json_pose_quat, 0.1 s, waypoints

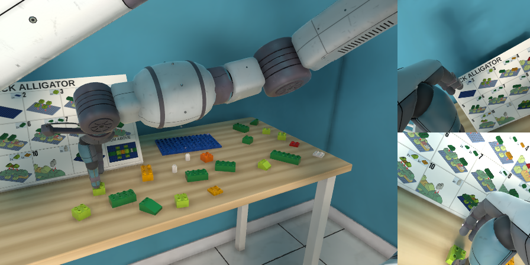R 592 313 797, 4 0 -100, 98 -21 4, 47, tips 22 24 153, 30 92 155, 6 92 154. L 637 451 1133, 0 0 -100, -100 0 0, 119, tips 21 14 152, 30 -130 154, 6 -130 154. Base. Camera -151 461 1199, 78 -50 -37, -53 -85 1
{"right": {"position": [0.592, 0.313, 0.797], "rotation": [0.014, 0.779, 0.627, 0.015], "gripper": 0.047, "thumb": [0.022, 0.024, 0.153], "index": [0.030, 0.092, 0.155], "middle": [0.006, 0.092, 0.154]}, "left": {"position": [0.637, 0.451, 1.133], "rotation": [0.000, -0.707, 0.707, -0.001], "gripper": 0.119, "thumb": [0.021, 0.014, 0.152], "index": [0.030, -0.130, 0.154], "middle": [0.006, -0.130, 0.154]}, "base": [0.000, 0.000, 0.000]}

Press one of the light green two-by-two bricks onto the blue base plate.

{"right": {"position": [0.592, 0.313, 0.786], "rotation": [0.013, 0.779, 0.627, 0.011], "gripper": 0.048, "thumb": [0.022, 0.023, 0.153], "index": [0.030, 0.093, 0.155], "middle": [0.005, 0.092, 0.154]}, "left": {"position": [0.637, 0.451, 1.132], "rotation": [-0.002, -0.707, 0.707, -0.002]}}
